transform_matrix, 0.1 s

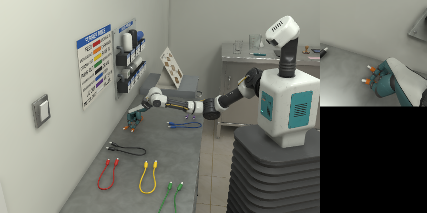R 573 -509 843, 18 23 -96, 81 -59 1, 0, tips 14 41 121, 18 55 123, 6 44 69, -9 40 61, -21 40 55. Base. Camera 819 1081 1668, -22 -89 -40, -97 24 0
matrix: 0.559 0.810 0.178 0.573 0.776 -0.587 0.233 -0.509 0.293 0.008 -0.956 0.843; gripper: 0.000; thumb: 0.014 0.041 0.121; index: 0.018 0.055 0.123; middle: 0.006 0.044 0.069; ring: -0.009 0.040 0.061; little: -0.021 0.040 0.055
base: 0.000 0.000 0.000

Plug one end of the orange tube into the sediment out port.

matrix: 0.562 0.809 0.169 0.572 0.775 -0.587 0.235 -0.509 0.290 -0.001 -0.957 0.837; thumb: 0.018 0.058 0.113; index: 0.020 0.037 0.114; middle: 0.006 0.044 0.066; ring: -0.009 0.040 0.058; little: -0.021 0.040 0.053
